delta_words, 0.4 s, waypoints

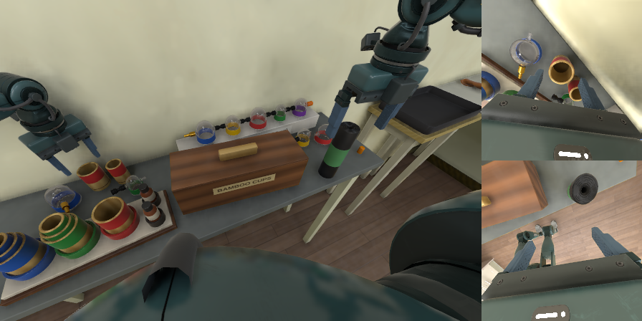R 243 241 318, 0 100 0, 97 0 24, 110. L -440 384 349, -8 100 5, 54 0 84, 69. Base. Camera 493, 0 74 68, 100 0 0

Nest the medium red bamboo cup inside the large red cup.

R right 0 tipaway 0 L down 29 tipaway 0 B500500500
